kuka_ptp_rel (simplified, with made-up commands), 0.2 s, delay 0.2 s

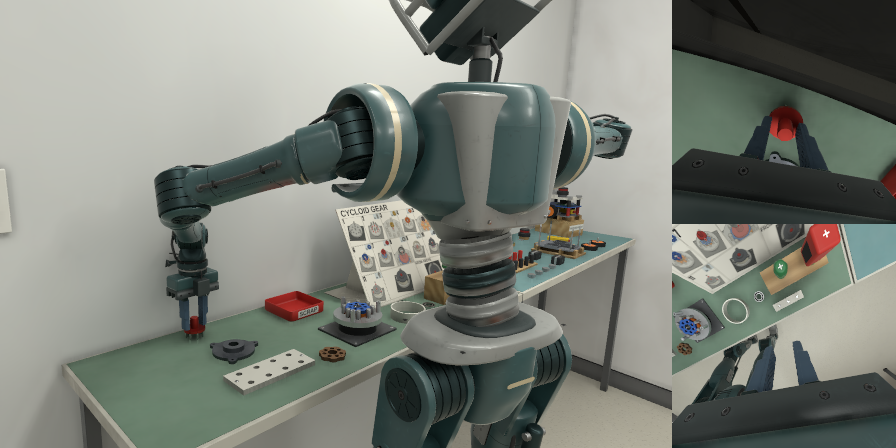R joints 98 80 -86 127 -82 99 -134, 337 -329 326, 0 0 -100, 1 -100 0, 26. L joints 64 50 -90 67 81 -65 39, 503 383 39, 0 1 -100, 33 -94 -1, 34. Torso joints 500. Base. Camera -599 629 503, 85 -48 -20, -49 -87 2

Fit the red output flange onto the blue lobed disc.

L: GRIP(0.5)
